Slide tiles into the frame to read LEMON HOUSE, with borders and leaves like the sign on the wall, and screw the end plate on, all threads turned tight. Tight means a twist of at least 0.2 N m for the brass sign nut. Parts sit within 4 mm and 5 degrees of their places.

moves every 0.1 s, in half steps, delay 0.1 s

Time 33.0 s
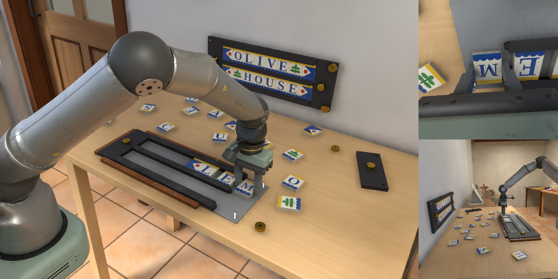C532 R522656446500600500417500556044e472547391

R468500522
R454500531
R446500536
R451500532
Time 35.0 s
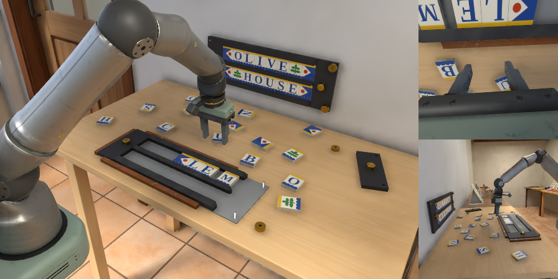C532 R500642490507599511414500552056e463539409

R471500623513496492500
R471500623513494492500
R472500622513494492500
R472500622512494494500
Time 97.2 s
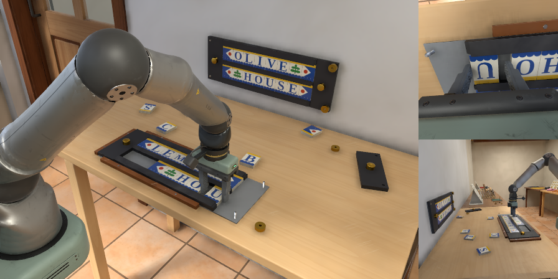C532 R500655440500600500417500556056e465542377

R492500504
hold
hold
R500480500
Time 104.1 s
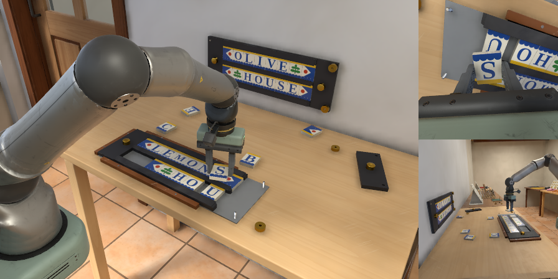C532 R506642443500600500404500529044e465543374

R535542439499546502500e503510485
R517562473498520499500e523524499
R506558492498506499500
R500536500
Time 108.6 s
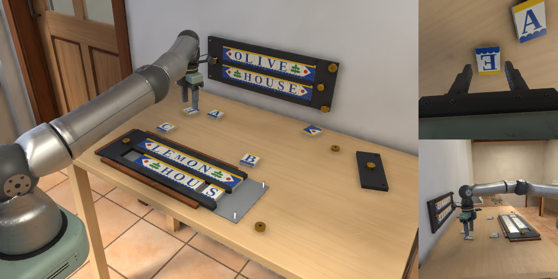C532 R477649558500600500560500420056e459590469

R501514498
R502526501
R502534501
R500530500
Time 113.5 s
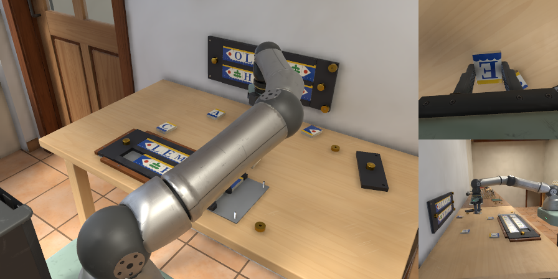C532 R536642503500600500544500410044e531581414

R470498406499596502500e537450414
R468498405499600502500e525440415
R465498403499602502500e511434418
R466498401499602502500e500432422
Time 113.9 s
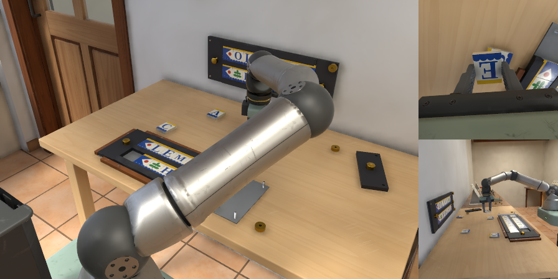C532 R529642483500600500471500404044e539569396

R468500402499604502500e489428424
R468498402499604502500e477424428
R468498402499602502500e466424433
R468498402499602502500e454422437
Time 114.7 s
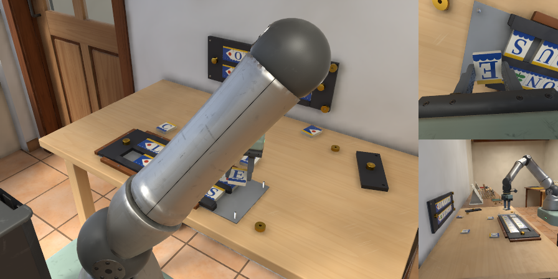C532 R515642439500600500404500529044e524535365

R485528458500546500500e473480496
R494534481498520499500
R498524496
hold
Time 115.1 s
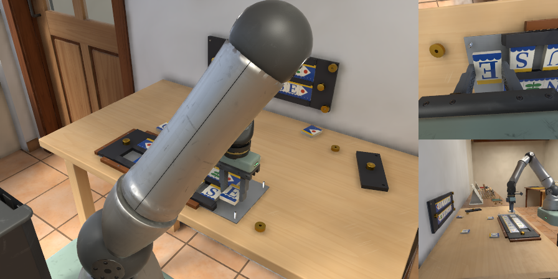C532 R512648431500600500417500556044e517530363

hold
hold
R502516501
R503530502
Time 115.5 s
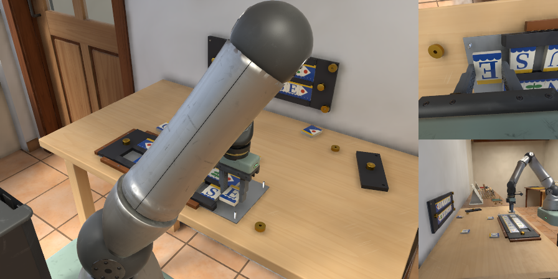C532 R512649431500600500417500556044e518530364

R503530502
R500524500
hold
R500504500
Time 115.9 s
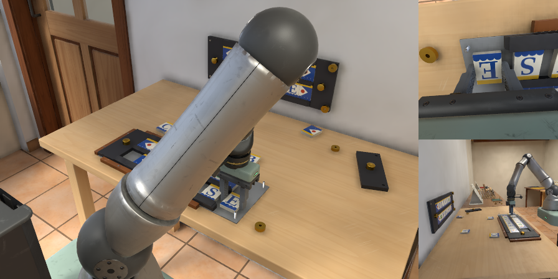C532 R513655432500600500417500556044e520533368

hold
hold
R485498511500500500512
R467498523
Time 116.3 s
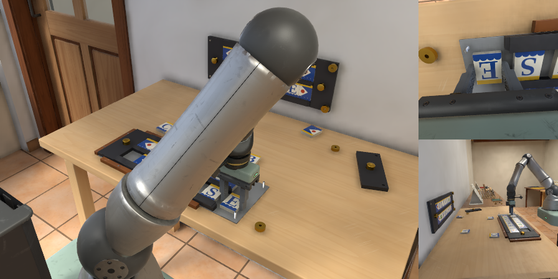C532 R512655432500600500417500556047e521533368

R453500533e492502533
R446500536e493506539
R450500534
R462500527
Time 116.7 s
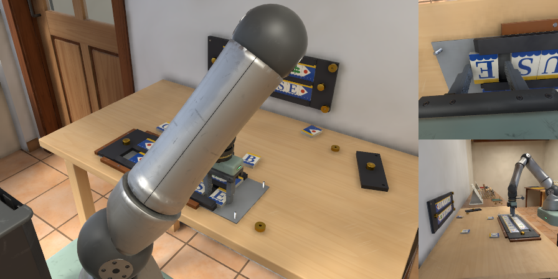C532 R502655439500600499417501556056e519533375

R478500514
hold
hold
hold
R500482500
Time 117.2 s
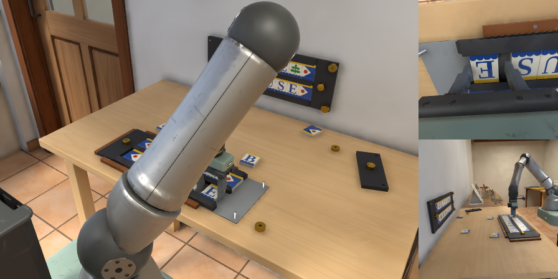C532 R498655442500600500417500556056e517533380

R503460502500498500500
R517442514499486502500
R532436532495470504500e528514478
R558458557489444505500
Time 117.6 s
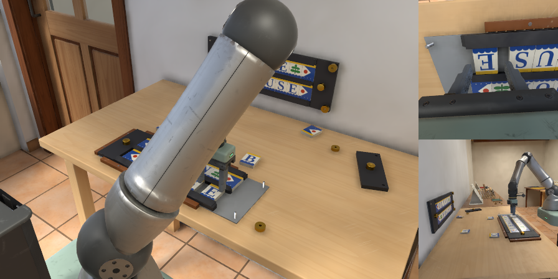C532 R499647443500600499414500552056e516531375

R580484577484422506500
R591500590481412504500
R593502591481408499500e543592588
R593504591482408495500e524584589
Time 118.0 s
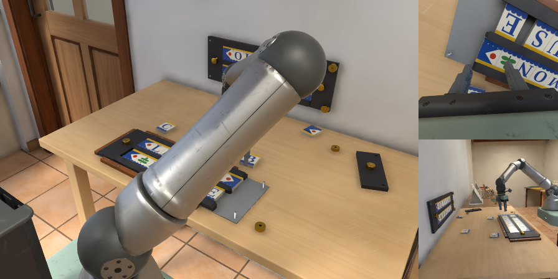C532 R515641459499599488400499501056e529546384

R594506589482410490500e503572587
R591504590485408487500e490562581
R591502590486408485500e483554571
R593502591490408483500e481546560
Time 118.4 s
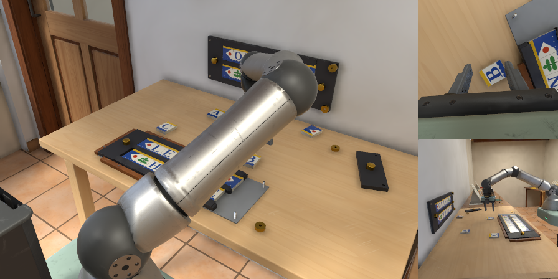C532 R536641479516597480423499436056e531563403

R593502594494408481500e484540547
R594502592496408478500e491536535
R593502591499408477500e498534520
R593502591502408480500e508536510
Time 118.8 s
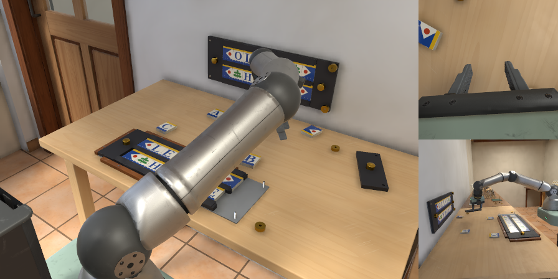C532 R554641496535593490474499403056e528573414

R592502592506410480500e515540503
R585506585508416481500e519548501
R570514570509428484500
R546526546507454490500
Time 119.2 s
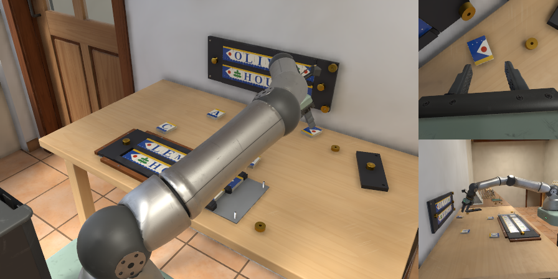C532 R576642518545586524548500412056e531582416

R521532522506478495500
R506522509
R502510501
hold
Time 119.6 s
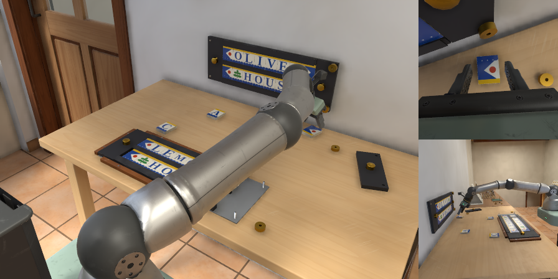C532 R582647524542583537566500425056e532589416

hold
R500514500
R497528501
R497534501
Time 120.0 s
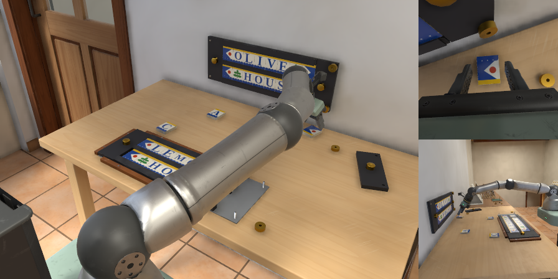C532 R582649524542583537566500425056e533590416

R497530501
R498520499
hold
hold
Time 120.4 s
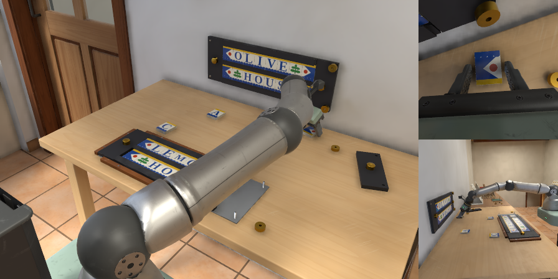C532 R581655524542583537566500425056e533592416

hold
R500500500500500500460
R500500500500500500460
R500500500500500500460
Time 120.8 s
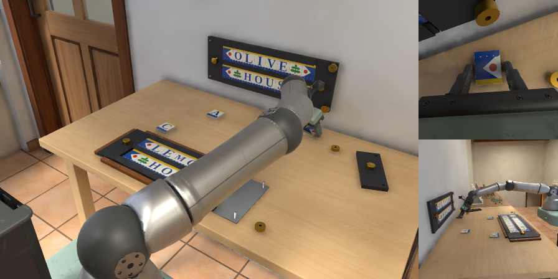C532 R581655524542583537566500425044e533592416

R500500500500500500490
R500490500500500500490
R500472500500500500490
R495452494500506500500
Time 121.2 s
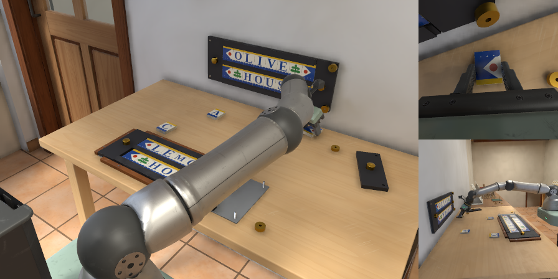C532 R581654524542583537566500425044e533592416

R484436477500520500500e499452487
R464444453500542500500e495436482
R444470427499566502500e486432485
R432490409497582501500e478442497
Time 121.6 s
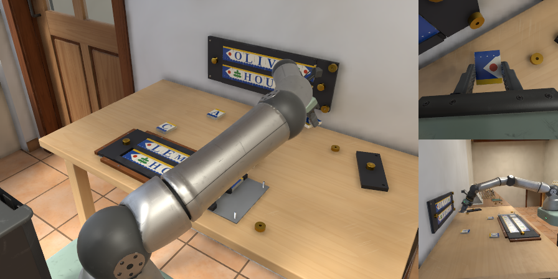C532 R576642516549583527546501411044e532581413

R427498401497590501500e472454505
R424500399497592501500e473468511
R422500398497592501500e478478511
R422500398497592501500e485484507
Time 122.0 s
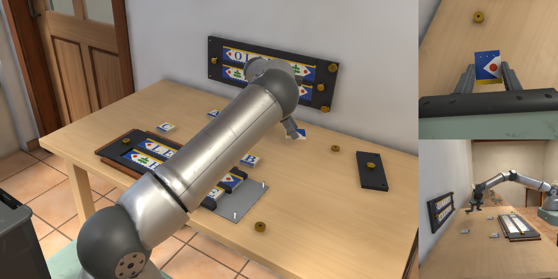C532 R560642495555583490481501402044e527570413

R424500399497592501500e493488500
R424502399499592502500e502488489
R424502399499592502500e510486478
R423498401498592503500e517480465
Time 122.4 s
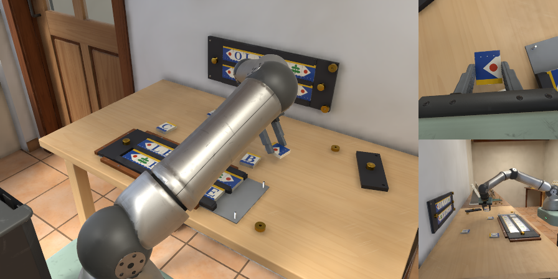C532 R543642472536583457422501437044e526566412

R423498401498594503500e523476453
R424500399499592502500e524468437
R422500398499592502500e523458421
R425502404499590502500e519454413
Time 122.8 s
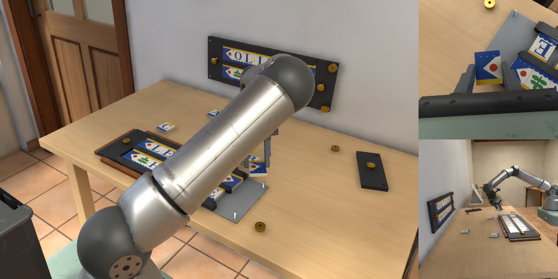C532 R526642449500583444400501502044e530560401

R431506413501582503500e511454413
R448524435501562503500e509472434
R471550465501534503500e517506473
R488558489501514503500
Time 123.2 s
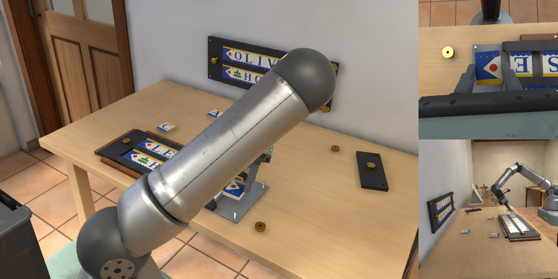C532 R514646433471583453415501553044e533550383

R498544496499506502500
R498524499500502500500
hold
hold
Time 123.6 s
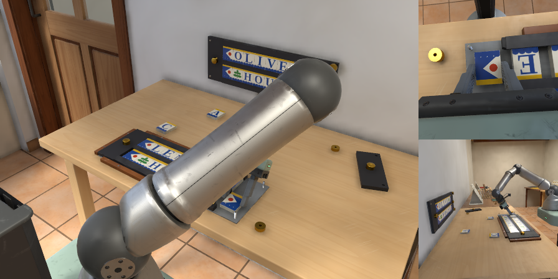C532 R513654432468583454417500556044e536555384

hold
R497496505506506509522
R493492510512514518500
R487490515514518519500
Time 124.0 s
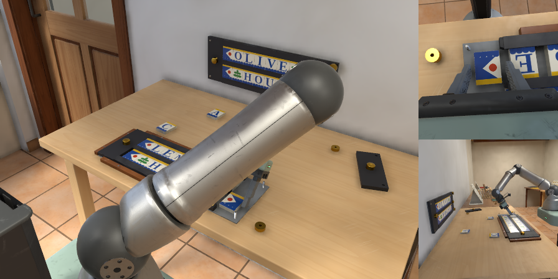C532 R512654433463583457419494559066e537555383

R474492523514516519500
R462496527508508513500e511516498
R454498531e501512520
R459500528
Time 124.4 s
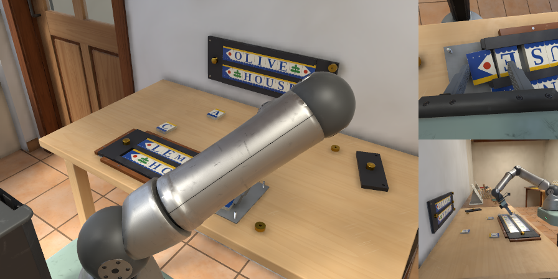C532 R506652438451581467426481565066e540558379

R473500518500502500500
R487500508
hold
hold
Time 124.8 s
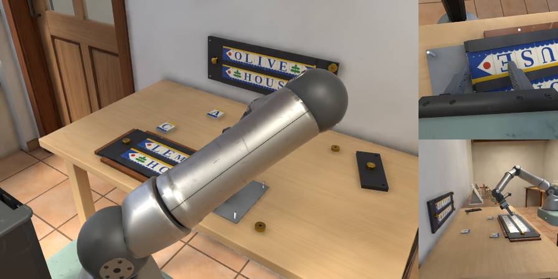C532 R500652441450581468427481565066e539558383

R500482500
R503464502
R520452506502504497500
R544452511507508493500
